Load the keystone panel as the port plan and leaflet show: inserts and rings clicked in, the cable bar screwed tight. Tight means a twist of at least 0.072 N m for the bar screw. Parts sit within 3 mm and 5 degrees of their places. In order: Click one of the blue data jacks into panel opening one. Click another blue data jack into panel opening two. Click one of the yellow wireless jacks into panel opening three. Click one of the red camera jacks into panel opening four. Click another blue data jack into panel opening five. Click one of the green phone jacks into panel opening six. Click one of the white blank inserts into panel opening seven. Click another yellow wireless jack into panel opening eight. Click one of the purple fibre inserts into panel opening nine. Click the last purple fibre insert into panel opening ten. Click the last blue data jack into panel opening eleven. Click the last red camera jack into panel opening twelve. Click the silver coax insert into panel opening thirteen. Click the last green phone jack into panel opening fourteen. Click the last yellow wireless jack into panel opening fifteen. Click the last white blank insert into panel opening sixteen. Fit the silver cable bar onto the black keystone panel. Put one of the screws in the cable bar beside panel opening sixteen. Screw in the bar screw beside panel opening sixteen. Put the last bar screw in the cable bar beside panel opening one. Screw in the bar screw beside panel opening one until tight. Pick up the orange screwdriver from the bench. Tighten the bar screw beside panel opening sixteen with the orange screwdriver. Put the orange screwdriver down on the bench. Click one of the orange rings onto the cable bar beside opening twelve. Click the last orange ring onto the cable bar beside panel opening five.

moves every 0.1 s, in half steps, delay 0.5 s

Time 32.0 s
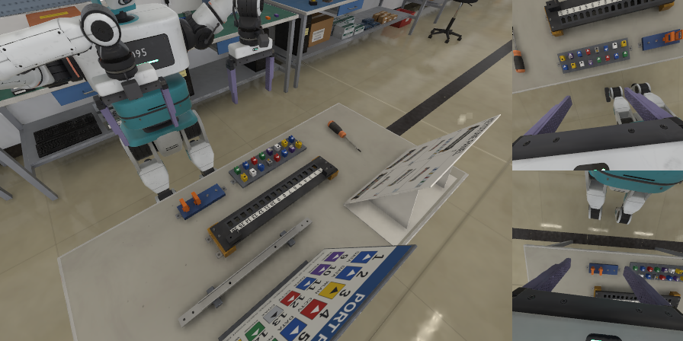C550 R425608373500600500583500556128e357552343 L495613429500600500417500443128e506536503

hold
B505500503
B516500511
B531501520
B544501529
B553501534
B555502536
L501500501 B553502535
L500500503 B545501530
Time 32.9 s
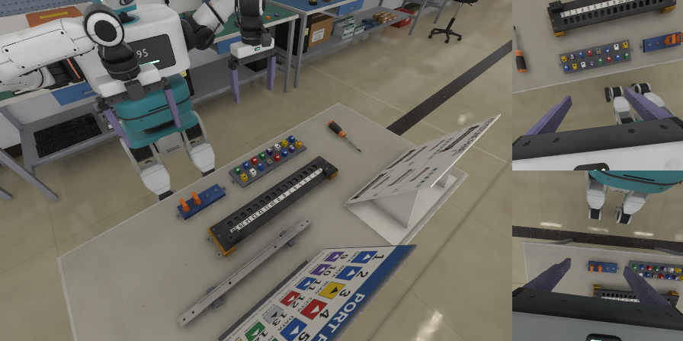C550 R427607372500600500582500558128e360552340 L496612429500600500418500442128e507536502

B534501522
B519501513
hold
L497498503
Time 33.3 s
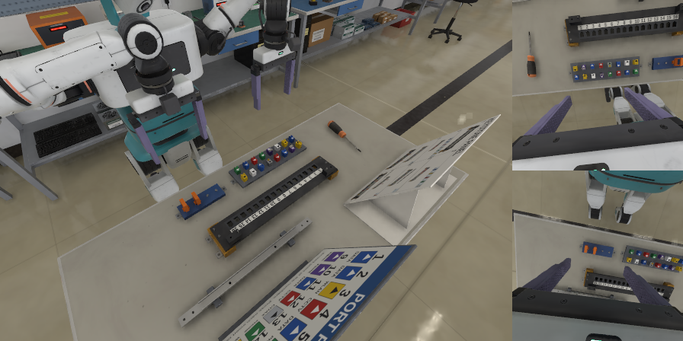C550 R452608357500600500575500566128e385552321 L514613421500600500425500434128e515536496

hold
hold
hold
hold
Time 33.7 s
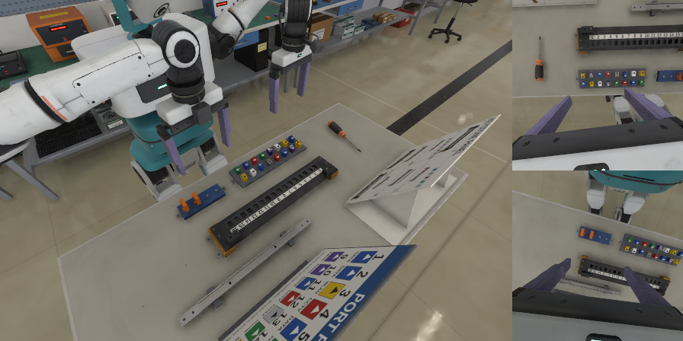C550 R467608350500600500571500571128e405552308 L524613418500600500429500429128e522536493

hold
hold
L501500501500498500500
L504498504500496500500
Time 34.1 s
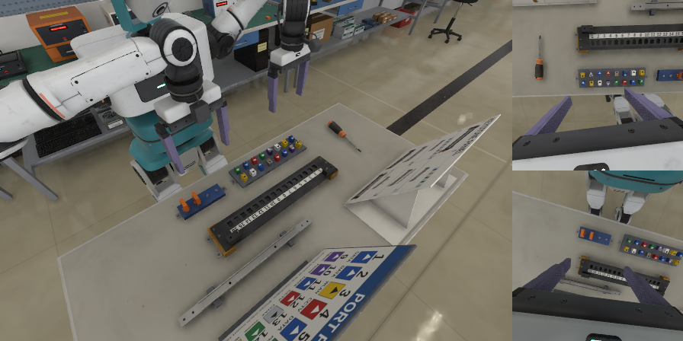C550 R466608351500600500571500570128e404552309 L524613419500600500429500429128e521536493

L507498507499494499500
L509496510497490500500e492502515
L511496512497486500500e490502519
L513494515497482500500e492506521
L516494518497480500500e490508525
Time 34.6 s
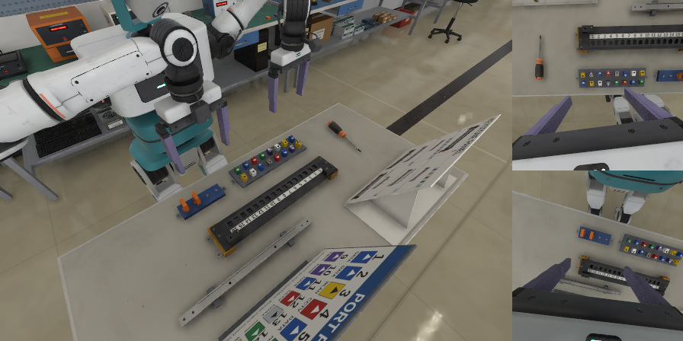C550 R466608351500600500571500571128e404552309 L524613419500600500430500429128e521536493

L517494519496480501500e490510528
L516496521496478501500e488514532
L516496524494474502500e487516533
L516496524493472504500e485520535
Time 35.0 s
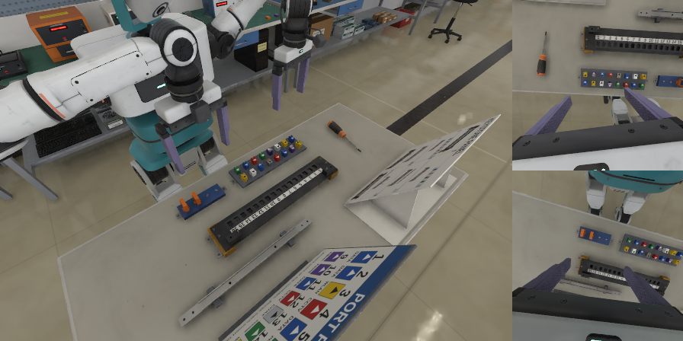C550 R466608351500600500571500571128e404552308 L526612421500600498437499423128e520536496

L514498522493472504500e487522533
L511502522494470505500e488524532
L510502520493470507500e491530532
L506504519491470508500e491536532
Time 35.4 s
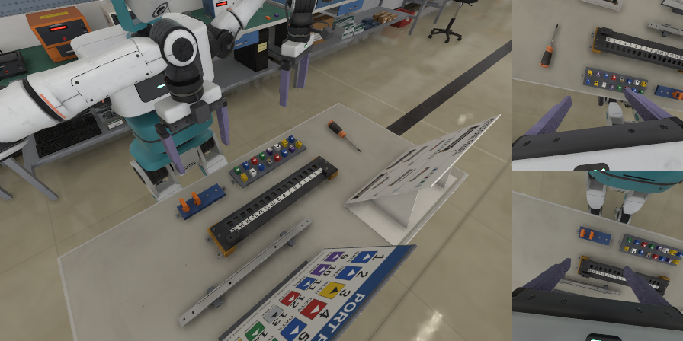C550 R466608351500600500571500571128e404552308 L529611426500600494451495413128e518539503

L503508516491470511500e493538528
L501510510492472512500e496540525
L498510504492472512500e500542518
L496512501492474515500e503550519
